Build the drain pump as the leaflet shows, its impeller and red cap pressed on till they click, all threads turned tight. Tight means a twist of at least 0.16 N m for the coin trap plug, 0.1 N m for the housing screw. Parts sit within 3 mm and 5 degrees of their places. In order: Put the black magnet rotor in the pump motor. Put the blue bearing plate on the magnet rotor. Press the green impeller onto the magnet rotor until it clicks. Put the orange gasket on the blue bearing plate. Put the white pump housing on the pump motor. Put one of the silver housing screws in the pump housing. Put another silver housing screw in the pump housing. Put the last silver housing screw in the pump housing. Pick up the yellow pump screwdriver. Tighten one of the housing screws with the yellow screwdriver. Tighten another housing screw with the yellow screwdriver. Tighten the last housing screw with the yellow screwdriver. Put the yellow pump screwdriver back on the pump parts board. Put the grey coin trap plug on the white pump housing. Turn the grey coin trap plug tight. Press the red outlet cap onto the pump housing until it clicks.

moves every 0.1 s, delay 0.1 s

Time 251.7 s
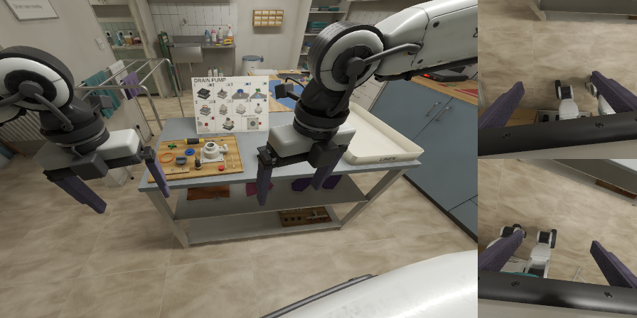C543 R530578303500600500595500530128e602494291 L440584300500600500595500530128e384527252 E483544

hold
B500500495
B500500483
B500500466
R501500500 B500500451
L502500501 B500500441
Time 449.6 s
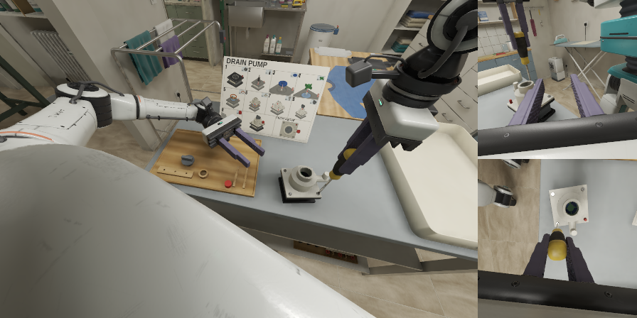C552 R563577305500600500533500595029e606509244 L513591320568505427427500432050e416553327 E532552

hold
R501507500
R501505500499497501500
R501501499499480500500
R500497499500462500500
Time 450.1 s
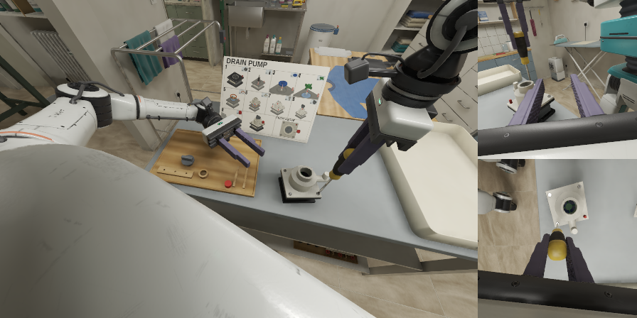C552 R563577305500600500536500593029e606509244 L513591320568505427427500432050e416553327 E532552

R501496499500454500500
R501498499500453500500
R500500500500453500500
R500500500500453500500
R501499500500452500500
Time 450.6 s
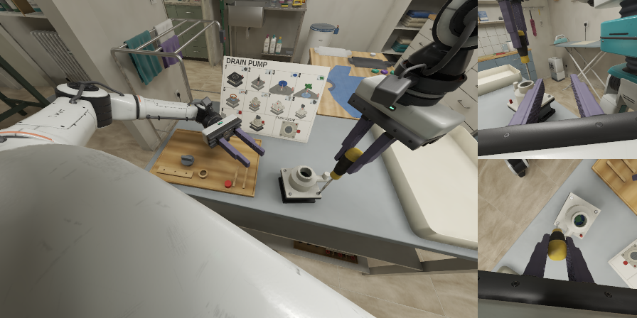C552 R563576305500600500456500590029e607513244 L513591320568505427427500432050e416553327 E532552

R501500500500452500500
R501504500500453500500
R500506500500458500500
R500507500500482500500
R500507500500509499500
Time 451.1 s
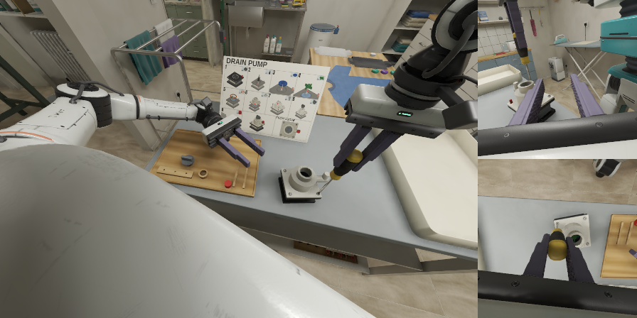C552 R563577305500600500405500530029e608517244 L513591320568505427427500432050e416553327 E532552

R500508500499527500500
R500508500499535500500e499496499
R500508500500537500500
R500508499500535500500
R500508500500523500500
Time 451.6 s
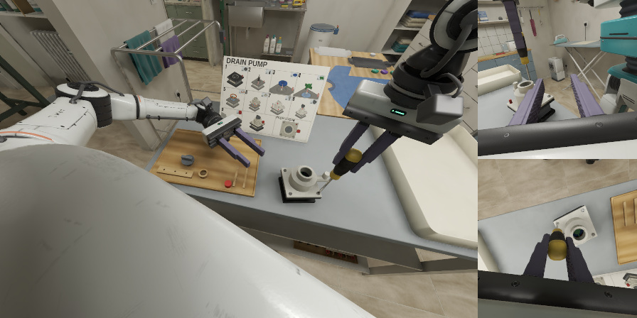C552 R563577305500600500422500563029e608515244 L513591320568505427427500432050e416553327 E532552

R501508500
R501508500499503500500
hold
hold
R501502500499500500500
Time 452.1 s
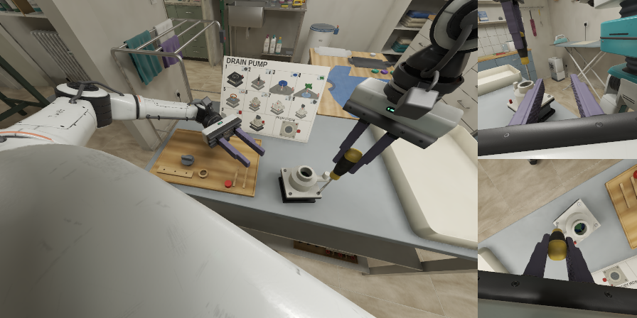C552 R563577305500600500435500576029e607514244 L513591320568505427427500432050e416553327 E532552

R501495500499496500500
R500487499500488500500
R499479499500479499500
R498471500500466500500
R495465502500454500500
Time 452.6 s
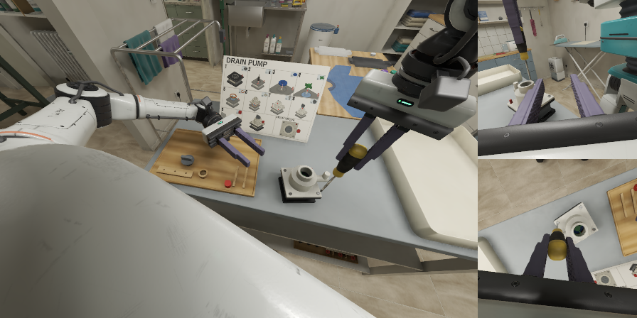C552 R563573305500600500425500567029e607512244 L513591320568505427427500432050e415553327 E532552

R485470503500449500500
R473480505500448500500
R464491507500448500500
R460498507500448500500e476491517
R459500507500447500500e474490516
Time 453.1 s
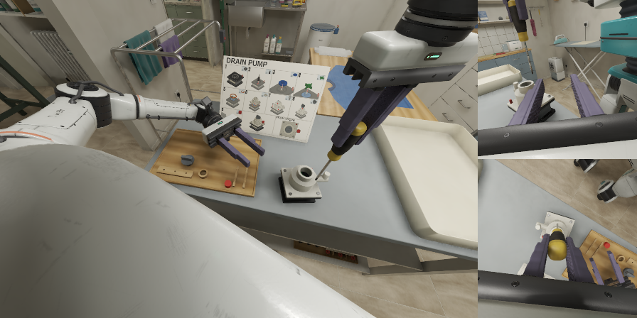C552 R552559307500600500404500474029e599509251 L513591320568505427427500432050e416553327 E532552

R459500508501447500500
R460505508500448501500
R462512507500448501500
R467521506500448501500
R474529505501448500500
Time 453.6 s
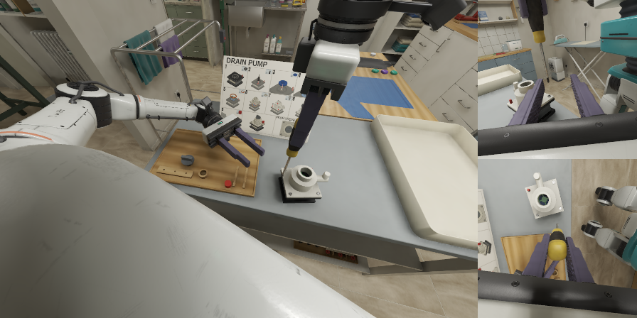C552 R530561311500600499471500404029e584510261 L513591320568505427427500432050e416553327 E532552

R482535503500448500500
R489537502500450500500 L501500499
R495531501500460500500 L505500495
R498521500500472500500 L509500490
R499510500500486500500 L515500484
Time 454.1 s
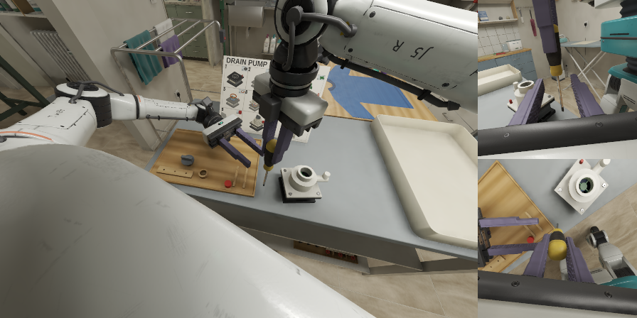C552 R521579312500600500558500419029e579521266 L514591319568505427427500432050e416553327 E532552

R500503500500496500500 L518500480
L515500483
L510500490
L504500495
hold
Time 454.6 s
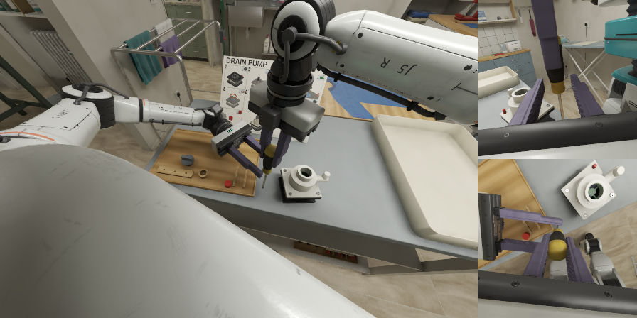C552 R521582312500600500568500427029e579523267 L522591311568505427427500432050e417554327 E532552

L500500500
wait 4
R500499500
hold
hold
hold
L500500500500500500460
L500500500500500500460
L500500500500500500460
hold
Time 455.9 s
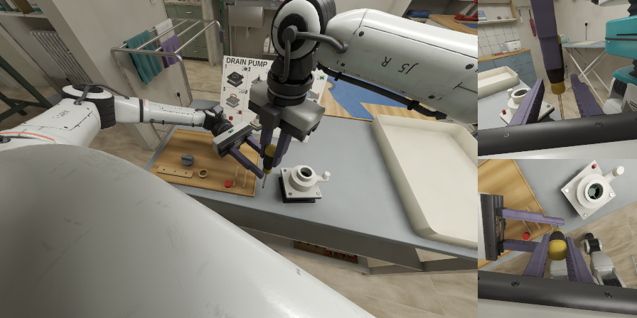C552 R521582312500600500568500427029e579523266 L522591310568505427427500432050e417554327 E532552

L500500500500500500460
L500500500500500500490
L500500500500500500490
L500500500500500500490
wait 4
R500500500500500500527
hold
hold
L500500500
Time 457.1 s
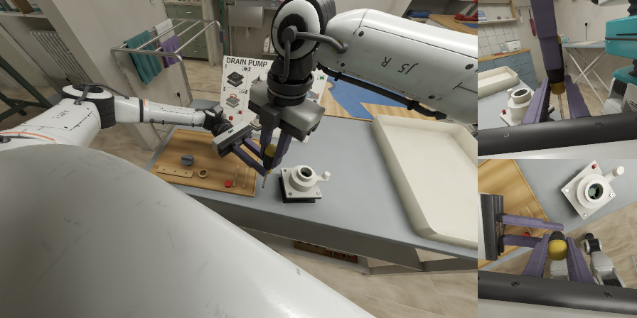C552 R521582312500600500568500427041e579523266 L522591310568505427427500432027e417554327 E532552

hold
hold
R500495500
R500487500500502500500
R502474499500504500500
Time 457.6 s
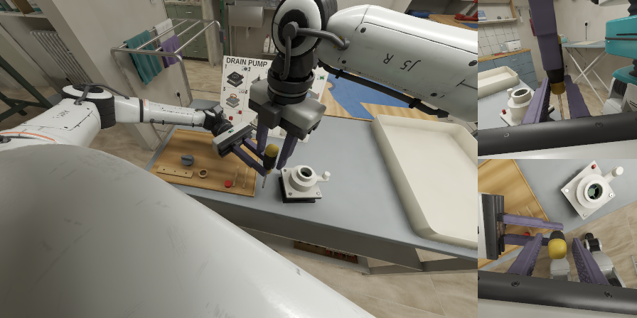C552 R521580312500600500568500427056e579523266 L522591310568505427427500432027e417554327 E532552

R504461497500506500500
R514461489500508500500e511471487 L497500502503503498500
R530475476500509500500e531474477 L492501507508509495500
R542490468500509500500e544488471 L489502512513515493500
R545499465499509501500 L487503514515518492500
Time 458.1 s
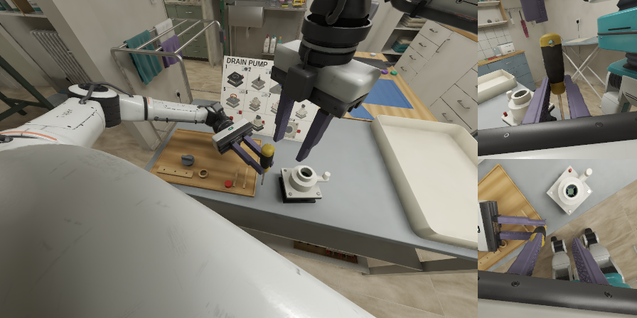C552 R530564305500600501557500418056e586511261 L520592313562508422421509439027e420554328 E532552

R545503464499509500500 L485503515516519491500
R545504464499509500500 L484503515517519491500
R546504464499509500500 L484503515517519491500
R546504464499509500500 L485504516517519491500
R546504463499509500500 L485505517517519490500
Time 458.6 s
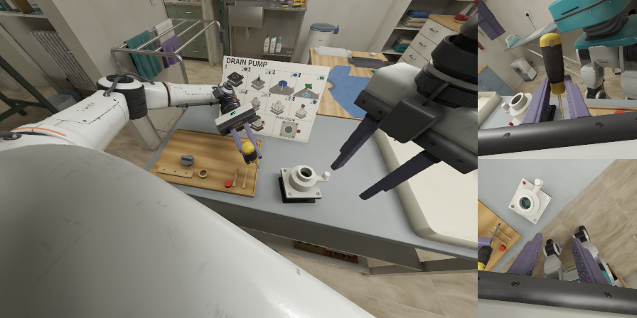C552 R555565286500600501542501409056e610513240 L511593321534527410410537478027e435552333 E532552

R546503463499509500500e527508449 L484505518517520490500
R545503464499509499500e522507448 L485505518517520491500
R545504464499508499500e518510446 L485506519517519491500
R545504464499509500500e514513444 L485506519517519491500
R545503465499509500500e509513445 L486506519517519491500
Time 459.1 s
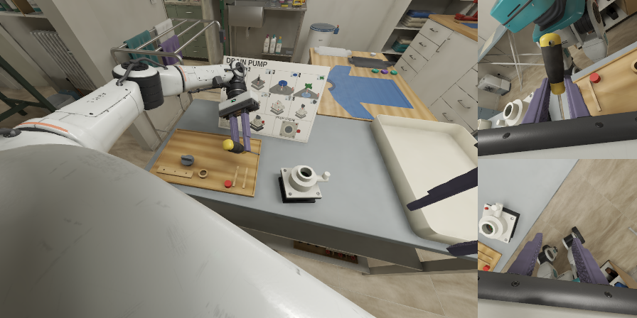C552 R581567266500600501526501403056e624518211 L503596331508553415419553525027e446546335 E532552

R544503465499508499500 L486506520516519491500
R542503467499508499500 L486507521516519491500
R535502472499507500500 L487507521517519491500
R525501480500505500500 L487506522517518491500e487483501
R514501489499503499500e498503486 L487506522516518491500e484485501
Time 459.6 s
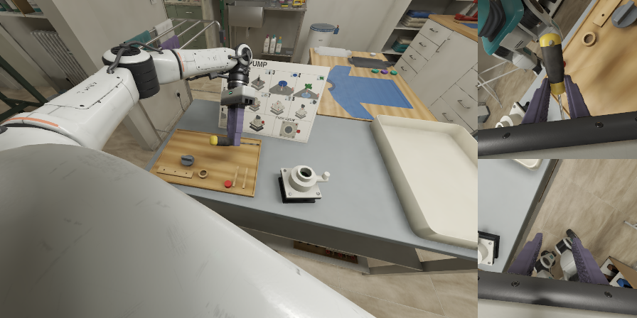C552 R602568249499600500511501401056e626526183 L495600343491577437446549568027e446539336 E532552

R506500497 L488507522516519490500
L489507522517519490500
L490507521517519491500
L491507521516519491500
L490508522516518491500
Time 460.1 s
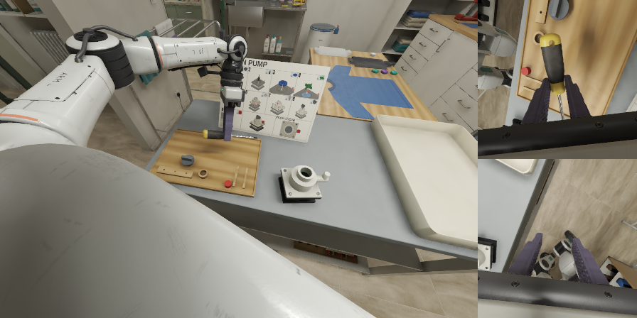C552 R605569247500600500510500400056e626527180 L489604355489595469483529594027e434533335 E532552

L490508522516518491500
L491508521516519491500
L489514524513515492500
L483524530507508495500
R500500500 L482534529503503498500
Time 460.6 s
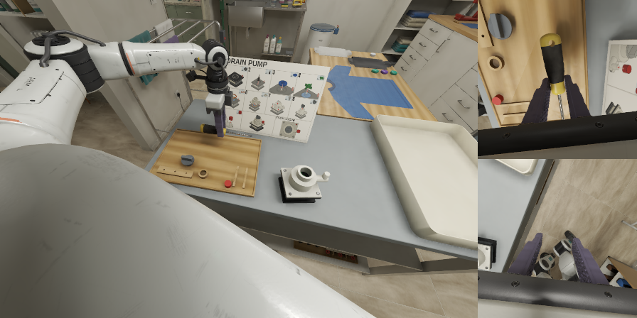C552 R605569247500600500510500400056e626527180 L484609366499600497516503599027e419534331 E532552

L486541522
L493537512
L497526504
L500514500
L500505499
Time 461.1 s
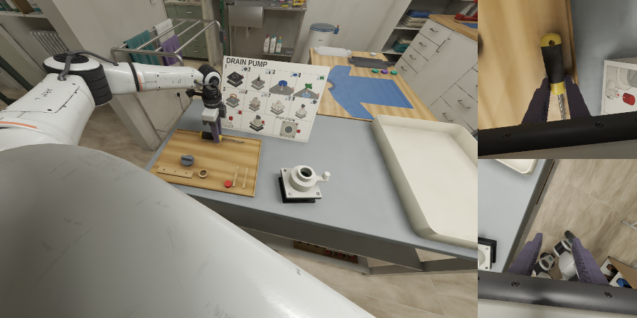C552 R605569247500600500510500400056e626527180 L477628376500600500518500598027e420541331 E532552

L500501500
hold
hold
L500499499500500500510
hold
hold
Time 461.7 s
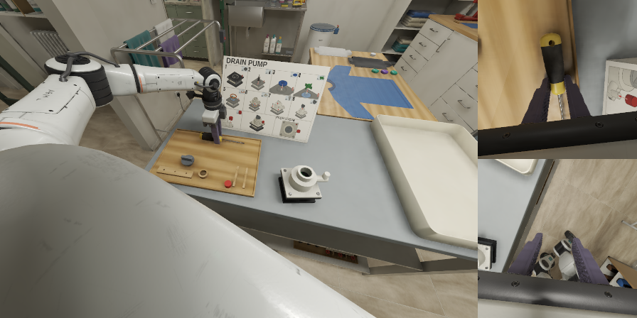C552 R605569247500600500510500400056e626527180 L477629376500600500518500598027e420542331 E532552

hold
hold
hold
L500496500
L500489500
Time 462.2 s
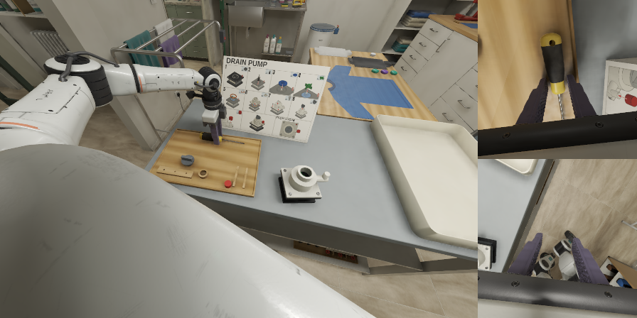C552 R605569247500600500510500400056e626527180 L477629376500600500518500598037e420541331 E532552

L498479497
L493467492
L485467483e477485491
L474478470e466488484
L467490462
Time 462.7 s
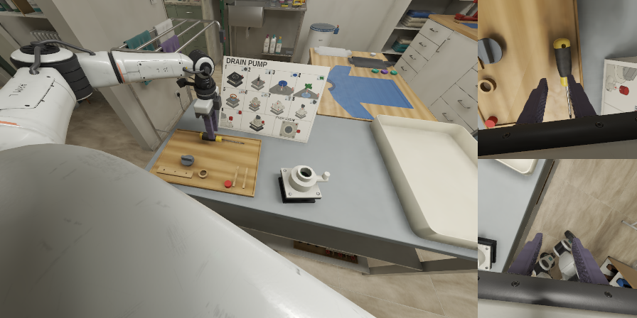C552 R605569247500600500510500400056e626527180 L472615370500600501518499598037e413536328 E532552

L464497459
L465500460
L467502462
L473503469
L482504479
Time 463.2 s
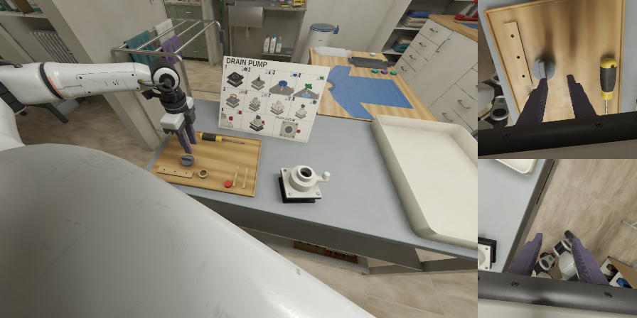C552 R605569247500600500510500400056e626527180 L454614348501600501518499598037e391535312 E532552

L491504489
hold
L499501499
hold
hold
L500504500
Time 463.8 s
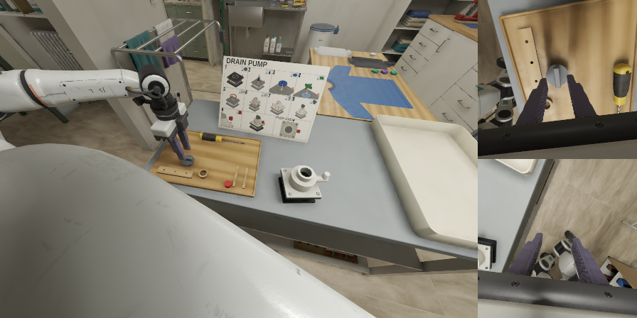C552 R605569247500600500510500400056e626527180 L450615344500600500518500598037e386536306 E532552

L500509500500501500500
L499515500500502500500
L499519500500502500500
L500516500
L501510500
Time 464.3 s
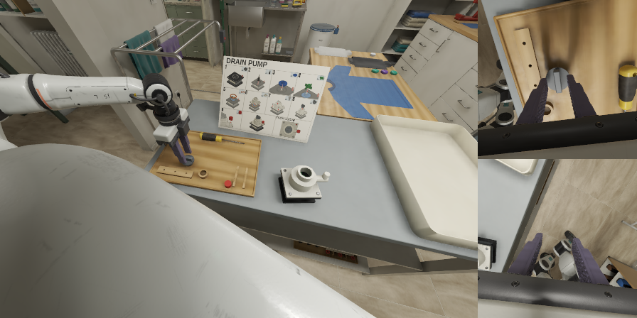C552 R605569247500600500510500400056e626527180 L450620344500600500520500598037e387536307 E532552

L500505500
hold
hold
hold
L500500500500500500463
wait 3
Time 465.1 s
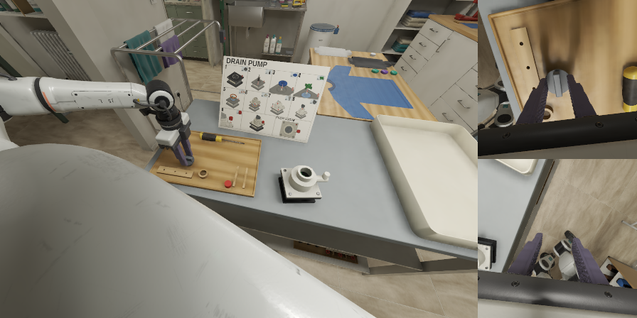C552 R605569247500600500510500400056e626527180 L450624344500600500521500598037e387537308 E532552

hold
hold
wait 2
L500498500
L500490500
L501479500
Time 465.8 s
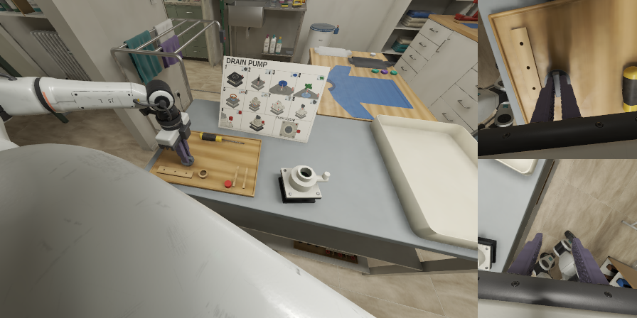C552 R605569247500600500510500400056e626527180 L450624344500600500521500598011e387537308 E532552

L503464499500499500500
L507451498500498500500
L518448495499497500500
L529453492499497501500
Re500501500 L541464489500497501500e527489528
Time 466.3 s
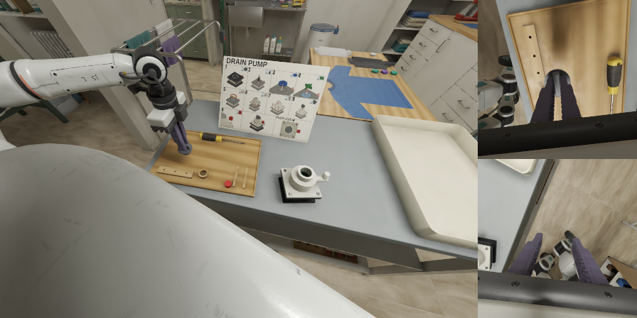C552 R605569247500600500510500400056e626527180 L454603343501600500518500598011e387535308 E532552

L551476486500497500500e535486532
L556487484500497500500
L558495483499496500500
L558499484499496499500
L558500484500497499500
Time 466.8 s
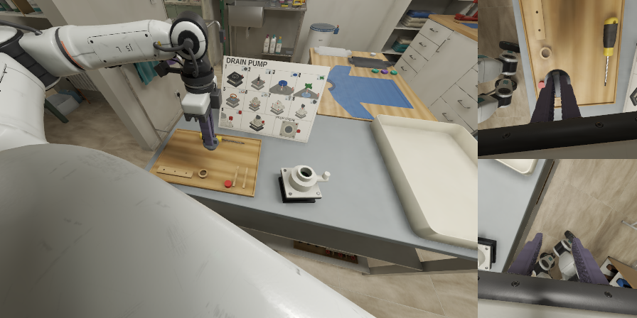C552 R605568247500600500510500400056e626527180 L482591335499600500511500599011e408528325 E532552

L558500484500497499500
L558500484500497499500e556492514
L558500484500497499500
L558500484501497499500
L558500484501497499500
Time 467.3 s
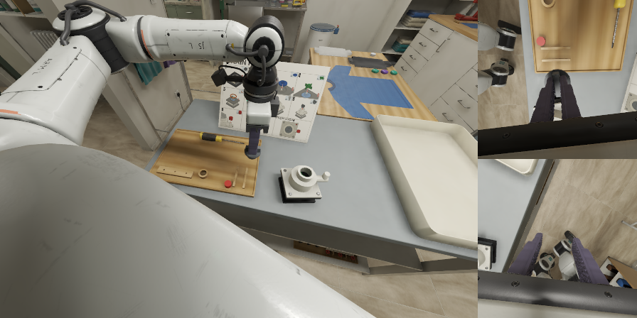C552 R605569247500600500510500400056e626527180 L511591328499600500506501600011e440525335 E532552

L557500484500497499500
L556501484500497499500
L552502486500497499500
L539503490501498499500
L525504494501499498500
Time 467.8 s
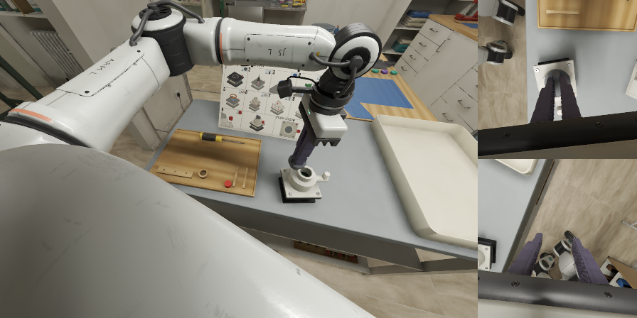C552 R605569247500600499510499400056e626527180 L545591318499600499499501600011e472525332 E532552

L512503498500499498500
hold
L500500501500500500500
hold
L500501500
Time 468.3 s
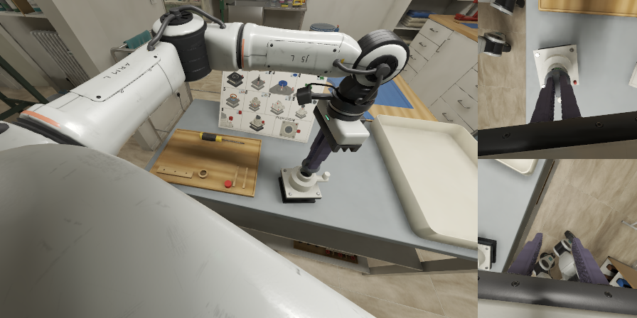C552 R605569247500600500510500400056e626527180 L552592316500600500497500600011e478526329 E532552

L499507500500501500500
L499514500500502500500
L499515500
L500512500
L500506500
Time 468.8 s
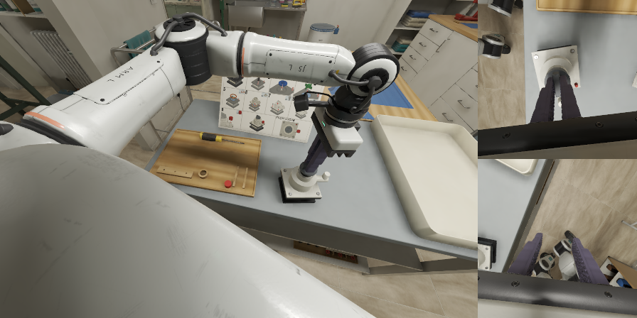C552 R605569247500600500510500400056e626527180 L552597316500600500499500600011e478528330 E532552

hold
hold
L500501500500524500500
L500501500500548500500
L501502500500557500500
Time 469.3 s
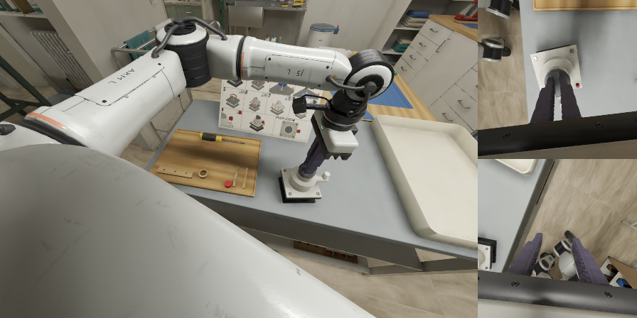C552 R605569247500600500510500400056e626527180 L552598316500600500514500599011e478529330 E532552

L501502500500557500500
L501502500500557500500
L501502500500558500500e499499500
L500502500500558500500
L500502500500557500500
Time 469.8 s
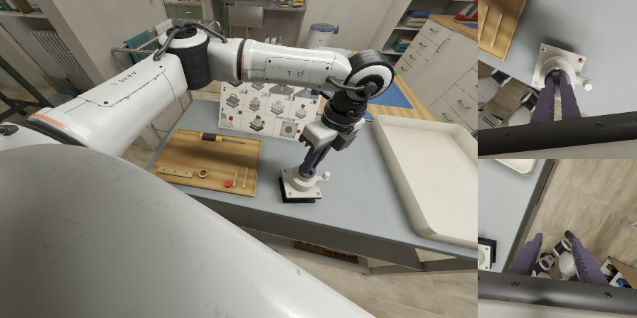C552 R605569247500600500510500400056e626527180 L552599317500600500594500534011e478530330 E532552

L500502500500557500500
L500502500500557500500
L500502500500557500500
L500502500500557500500
L500502500500557500500
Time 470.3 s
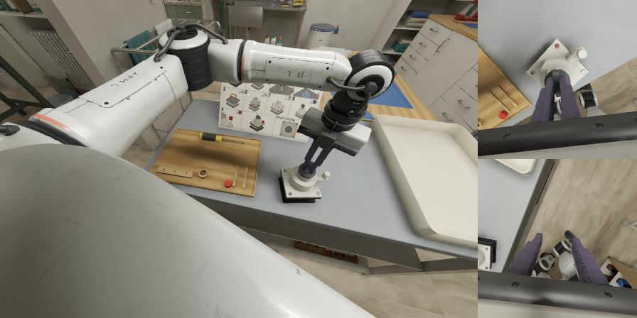C552 R605568247500600500510500400056e626527180 L552599317500600500573500432011e478531330 E532552

L500502500500553500500
L500501500500533500500
L500501500500512500500
hold
hold
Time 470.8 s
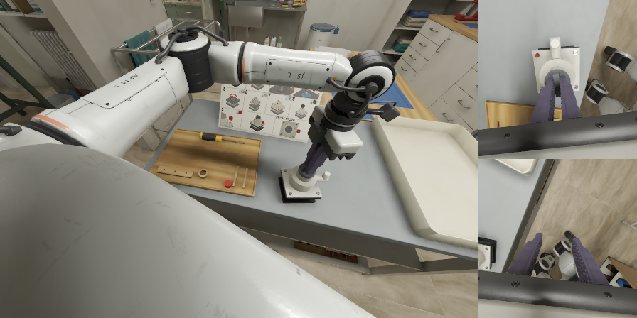C552 R605568247500600500510500400056e626527180 L552599316500600500509500400011e478532330 E532552

L500501500500500500540
L500501500500500500540
L500501500500500500540
L500501500500500500540
L500501500500500500539
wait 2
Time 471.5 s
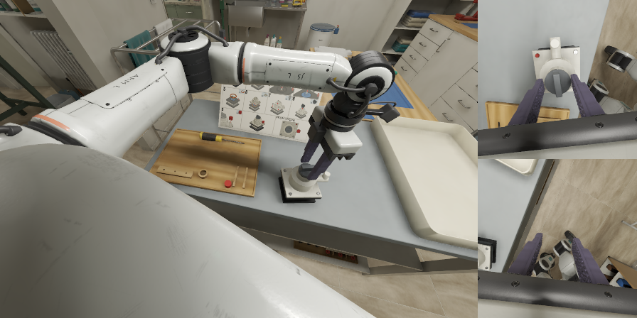C552 R605568247500600500510500400056e626527180 L552599316500600500508500400051e478532330 E532552

hold
hold
hold
L500500500500496500500
L500499500500476500500
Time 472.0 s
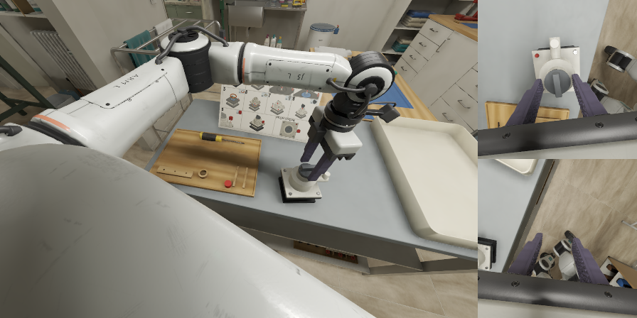C552 R605568247500600500510500400056e626527180 L552599316500600500509500400055e478532330 E532552

L500498501500455500500
L499498501500446500500
L499499500500444500500
L500500500500444500500e499495500
L500500500500444500500
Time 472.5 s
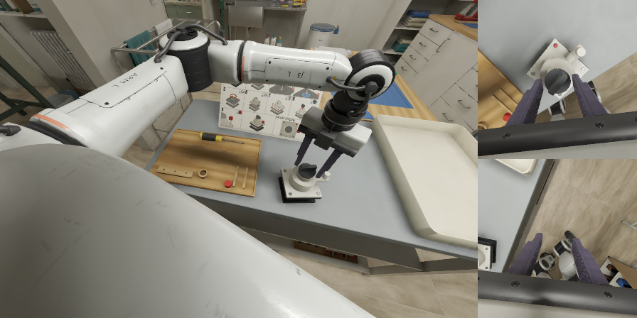C552 R605568247500600500510500400056e626527180 L552598316500600500583500444055e478531330 E532552

L500500500500444500500
L500500500500444500500
L500500500500444500500
L500500500500444500500
L500500500500444500500
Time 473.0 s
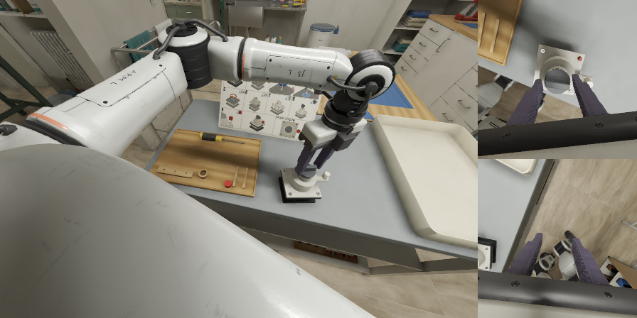C552 R605569247500600500510500400056e626527180 L552599316500600500589500546055e478530330 E532552

L500500500500444499500
L500500500500444499500
L499500500500444500500
L500500499500444500500
L500500499500444500500
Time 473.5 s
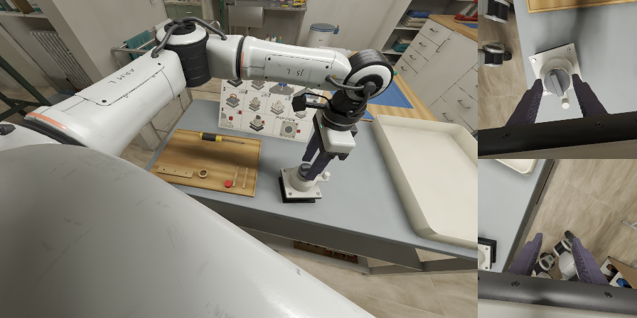C552 R605568247500600500510500400056e626527180 L552599316500600500502500600055e477529330 E532552

L500500500500444500500e501493499
L500500500500444500500
L501500499500444500500
L500500500500444500500
L500499500500444500500
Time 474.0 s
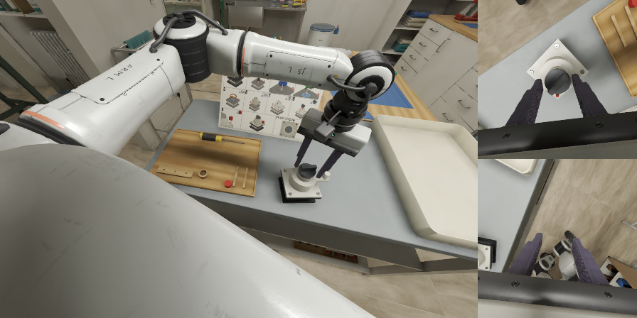C552 R605568247500600500510500400056e626527180 L552599316500600500413500549055e478526329 E532552

L500500500500448500500
L500500500500468500500
L500500500
hold
hold
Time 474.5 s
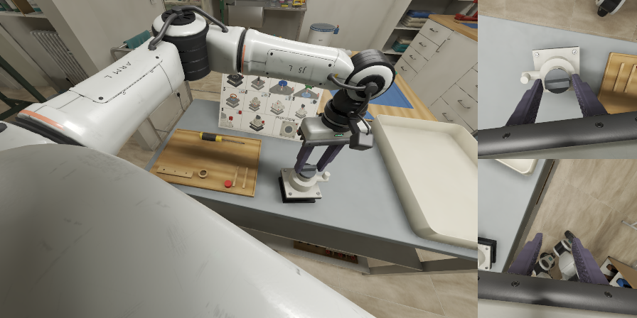C552 R605568247500600500510500400056e626527180 L552598316500600500400500491055e478525329 E532552

L500500500500500500460
L500500500500500500460
L500500500500500500460
hold
L500500500500500500460
L500500500500500500490
L500501500500513500490
